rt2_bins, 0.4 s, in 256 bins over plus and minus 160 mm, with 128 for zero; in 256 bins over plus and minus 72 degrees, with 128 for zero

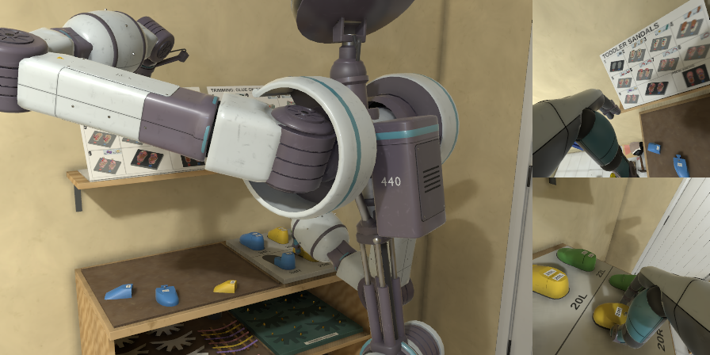R 508 -531 49, 17 -8 -98, -35 -94 2, 25, tips 22 26 153, 22 87 155, 9 56 79. L 648 67 520, 0 0 -100, -100 0 0, 119, tips 22 14 152, 30 -130 154, 6 -130 154. Camera -485 877 688, 63 -75 -22, -77 -64 0

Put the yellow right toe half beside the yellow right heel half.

0 128 128 125 128 128 128 234 128 128 128 128 128 128 128 128 128 128 128 128 128 128 128 0 128 128 128 128 128 128 128 128 128
